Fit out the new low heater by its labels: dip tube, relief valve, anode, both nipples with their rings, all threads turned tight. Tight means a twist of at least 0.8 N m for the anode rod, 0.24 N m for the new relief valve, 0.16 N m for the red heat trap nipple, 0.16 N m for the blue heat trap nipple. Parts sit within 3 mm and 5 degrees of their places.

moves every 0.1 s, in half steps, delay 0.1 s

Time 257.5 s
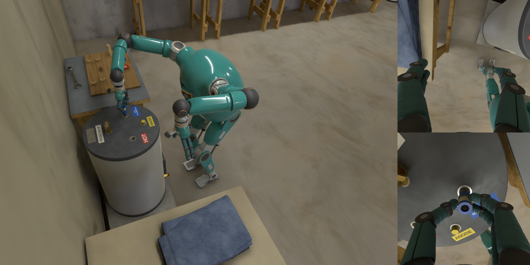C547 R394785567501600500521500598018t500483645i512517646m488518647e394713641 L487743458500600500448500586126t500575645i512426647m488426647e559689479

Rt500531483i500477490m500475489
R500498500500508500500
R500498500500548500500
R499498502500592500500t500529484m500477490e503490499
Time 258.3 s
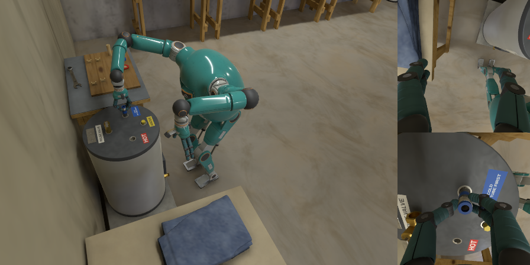C547 R393785568500600500594500533015t500484645i512516646m488516646e395711640 L487743458500600500448500586126t500575645i512426647m488426647e558689479

R499498502498616499500
R502498501500616500500
R502498501500616500500e503486497
R502498501500614500500
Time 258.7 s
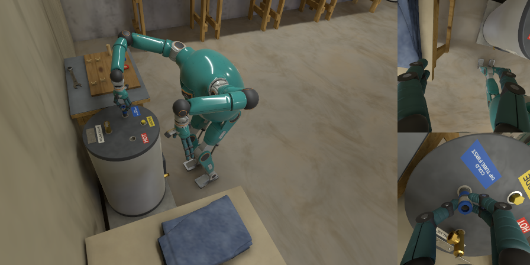C547 R393785568500600500580500440015t500484645i512516646m488516646e395708640 L487743458500600500448500586126t500575645i512426647m488426647e558689479

R502498501500616500500e505484493
R502498501498616499500t500526487i500481492m500479491
R503498499498616499500t500520491i500485495m500483494
R501498498500616500500i500486495m500484494e505486493
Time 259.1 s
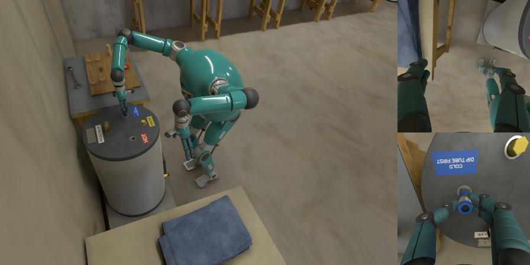C547 R394786568500600500505500400015t500484645i512516646m488517646e396706640 L487743458500600500448500586126t500575645i512426647m488426647e558689479

R501498498500616500500
R501498498500616500500t500523489i500483493m500482492e506482496
R501498498498618499500t500526487i500481492m500480491
R501500498498616499500t500527486i500480491m500479490e506484496
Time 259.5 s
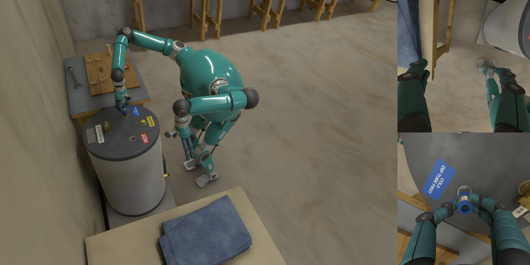C547 R394786568500600500426500433015t500484645i512516646m488516646e397702639 L487743458500600500448500586126t500575645i512426647m488426647e559689479

R499498497500616500500t500528485i500480491m500478490
R499498497500616500500e508480490
R499498497500616500500
R499498497498614499500
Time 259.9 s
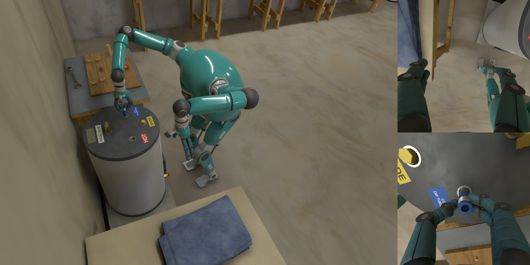C547 R394786568500600500401500514015t500484645i512516646m488516646e399699637 L487743458500600500448500586126t500575645i512426647m488426647e559689479

R499498497498616499500e507484492
R498498499500618500500
R498498499500618500500e511478489
R498498499498606499500t500521490i500485494m500483493
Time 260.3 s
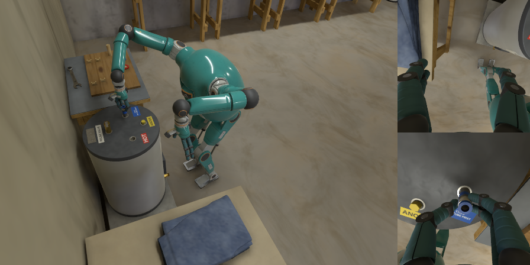C547 R394786567500600500439500579015t500484645i512516646m488516646e400695635 L487743458500600500448500586126t500575645i512426647m488426647e559689479

R498498499500568500500t500507497i500495498m500494498
R500498500500524500500t500499500i500501500m500501500
R500498500t500498500i500502500m500502500
Rt500497500i500503500m500503500
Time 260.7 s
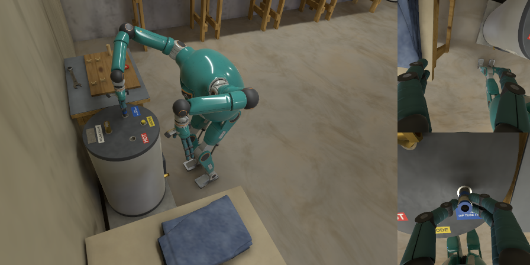C547 R394785567500600500465500594021t500481645i512518646m488519647e401694634 L487743458500600500448500586126t500575645i512426647m488426647e558689479

Rt500497500i500504500m500503500
Rt500494500i500506500m500505500
hold
Ri500503500
Rm500501500
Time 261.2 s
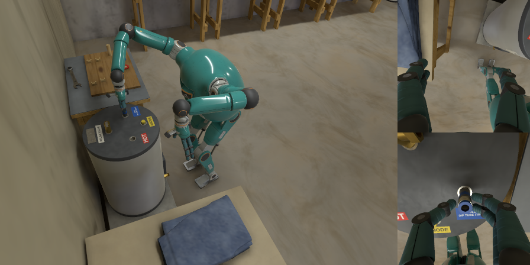C547 R394785567500600500465500594031t500476645i512523646m488524647e401694634 L487743458500600500448500586126t500575645i512426647m488426647e558689479

R500500500500492500500
R502500501500452500500e498504499
R502502501502408501500
R501502503502388501500
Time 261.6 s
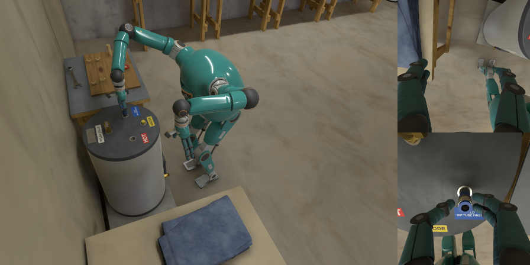C547 R394785567500600500434500575032t500475645i512524646m488524647e400695635 L487743458500600500448500586126t500575645i512426647m488426647e559689479

R501500503500384500500e491518512
R499500502500386500500
R499500502500384500500
R499500502500384500500e494514510
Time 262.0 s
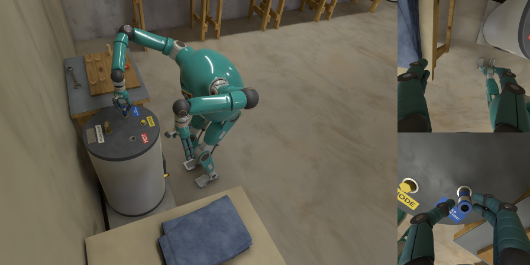C547 R394786568500600500400500508032t500475645i512524646m488524647e398700637 L487743458500600500448500586126t500575645i512426647m488426647e559689479

R499500502502384501500
R499500502501386503500
R499500502500386500500e495512507
R499500502500384500500
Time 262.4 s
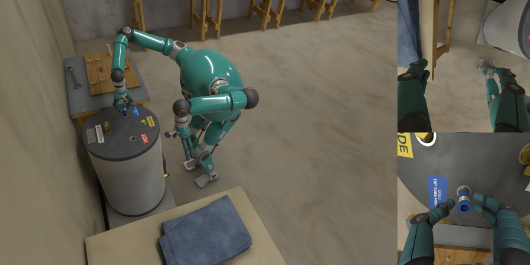C547 R394786568500600500430500429032t500475645i512524646m488524647e397703639 L487743458500600500448500586126t500575645i512426647m488426647e559689479

R498500499500384500500
R497502501502384501500e497510503
R497500501502384501500
R498498499500384500500
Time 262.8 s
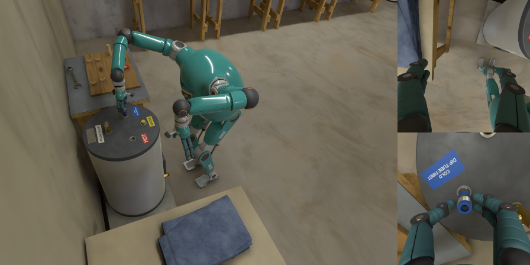C547 R394786568500600500521500402032t500475645i512524646m488524647e396705640 L487743458500600500448500586126t500575645i512426647m488426647e559689479

R498500499500384500500e497512503
R498500499499386502500
R499500497501384503500
R499500497502384501500e498506499
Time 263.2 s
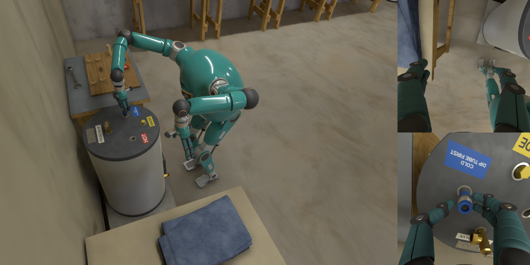C547 R393785568500600500583500445032t500475645i512524646m488524647e395709641 L487743458500600500448500586126t500575645i512426647m488426647e558689479

R501500498502386501500
R501498498500384500500
R501502498500382500500e497514503
R501500498500384500500
